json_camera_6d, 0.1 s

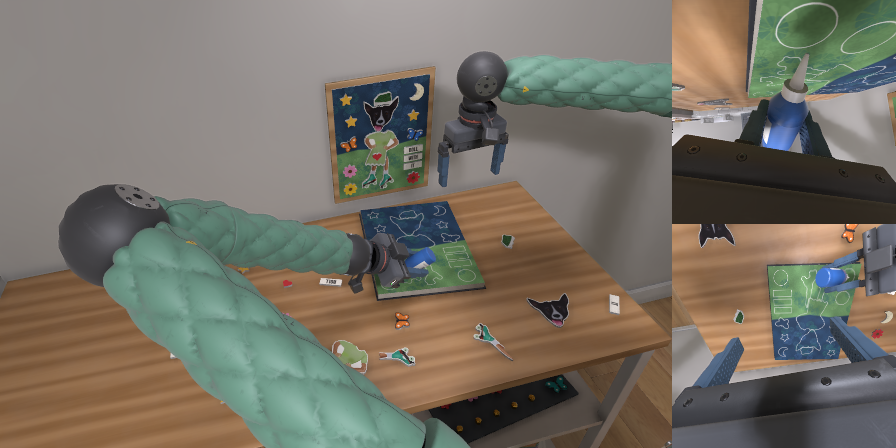R 278 -105 994, 7 78 63, -96 23 -18, 110. L 187 91 1085, 78 14 61, -27 -80 54, 37. Base. Camera 835, -7 -78 -63
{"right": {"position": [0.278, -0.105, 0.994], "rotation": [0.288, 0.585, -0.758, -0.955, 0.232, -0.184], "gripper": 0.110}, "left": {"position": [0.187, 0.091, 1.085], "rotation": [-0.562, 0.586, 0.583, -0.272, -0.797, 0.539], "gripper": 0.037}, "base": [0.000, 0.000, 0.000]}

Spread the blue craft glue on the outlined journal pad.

{"right": {"position": [0.278, -0.105, 0.994], "rotation": [0.288, 0.585, -0.758, -0.955, 0.232, -0.184], "gripper": 0.110}, "left": {"position": [0.187, 0.093, 1.087], "rotation": [-0.563, 0.586, 0.583, -0.271, -0.797, 0.540], "gripper": 0.032}, "base": [0.000, 0.000, 0.000]}
